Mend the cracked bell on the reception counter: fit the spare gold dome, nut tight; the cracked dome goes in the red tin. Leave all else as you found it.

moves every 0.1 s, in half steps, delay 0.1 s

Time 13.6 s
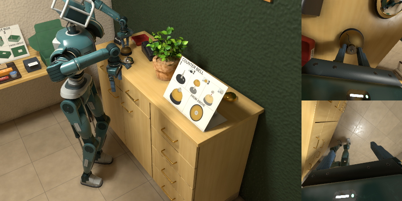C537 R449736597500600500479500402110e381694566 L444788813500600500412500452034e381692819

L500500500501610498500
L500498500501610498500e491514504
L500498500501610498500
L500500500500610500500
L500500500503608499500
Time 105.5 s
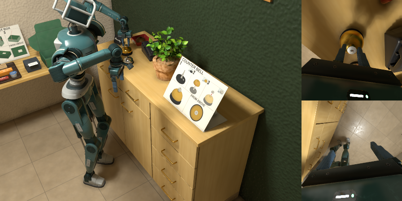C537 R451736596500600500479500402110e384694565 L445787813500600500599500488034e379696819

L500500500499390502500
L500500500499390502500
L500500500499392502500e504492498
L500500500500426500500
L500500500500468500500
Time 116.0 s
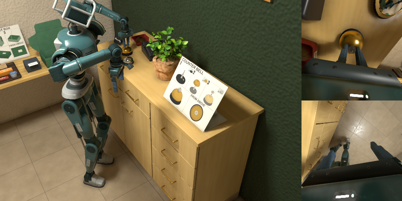C537 R451736596500600500479500402110e384694565 L445788813500600500414499449024e378701820

L499502502501608498500
L499502502502610497500
L501502503500610496500e493508500
L501504503499610497500
L501504503501610498500
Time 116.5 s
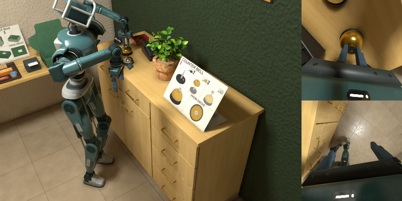C537 R451736596500600500479500402110e384694565 L445788813499600500410499543024e377702820

L501504503502610497500
L501502503501606498500e494508501
L501502503501574498500
L502502501501532498500
hold
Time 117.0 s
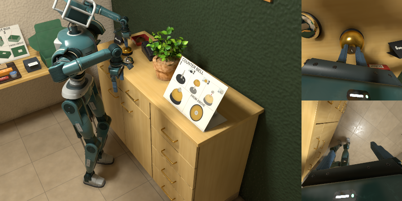C537 R451736596500600500479500402110e384694565 L445788813499600500477500597024e377704821

hold
L502502501500500500510
hold
hold
hold
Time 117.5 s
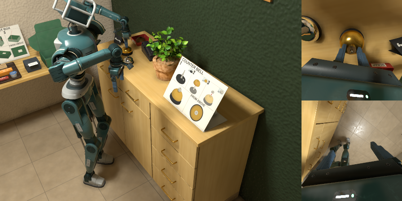C537 R451736596500600500479500402110e384694565 L445788813499600500480500598034e377704821

L500500500501484498500
L500500500500444500500
L499500502498408499500
L500500500497392501500e498498499
L500500500497390501500
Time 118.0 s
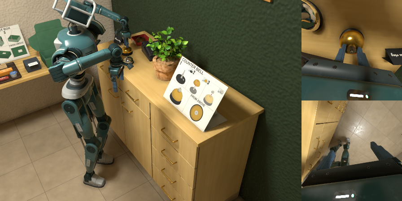C537 R451736596500600500479500402110e384694565 L445788813500600500447500585034e377703821

L501500498499392502500
L500500500499392502500e503496499
L500500500499392502500
L500500500500390500500
L500500500500392500500e501496498
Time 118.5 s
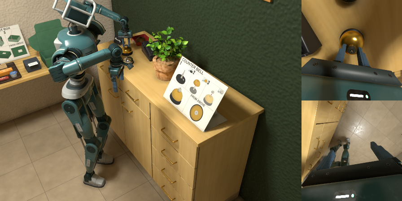C537 R451736596500600500479500402110e384694565 L445788813500600499400500503034e377702820

L500500500499390502500
L500500500497390501500
L500500500498390499500e499492497
L500498500500392500500
L500498500499390502500e503498499
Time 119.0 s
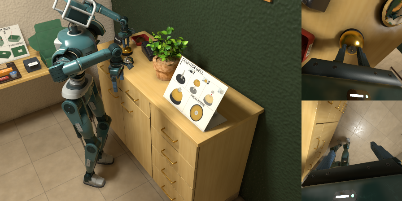C537 R451736596500600500479500402110e384694565 L445788813501600500442500419034e377700820

L500500500499390502500
L500502500497392501500
L500500500499392502500e503494499
L500500500499390502500
L500500500499390502500
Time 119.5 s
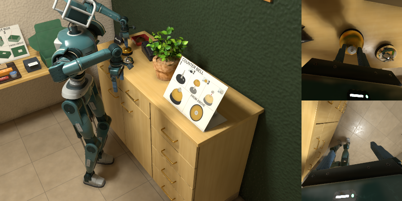C537 R451736596500600500479500402110e384694565 L445788813500600500535500406034e378699820

L500500500500390500500e503494499
L500498500500390500500
L498500499499390502500
L500500500497390501500
L500500500499408502500e503496499
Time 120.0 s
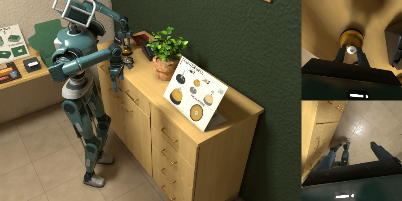C537 R451736596500600500479500402110e384694565 L445788813500600500599500488034e380696819

L500500500500448500500
hold
L500500500500498500500
L500500500500500500466
hold
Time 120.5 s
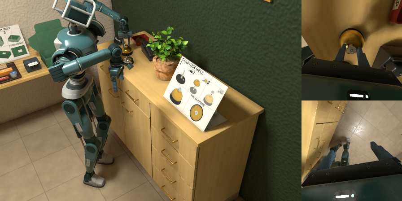C537 R451736596500600500479500402110e384694565 L445788813500600500598500521034e380696819

hold
hold
L500500500500518500500
L500500500500558500500
L500500500500592500500
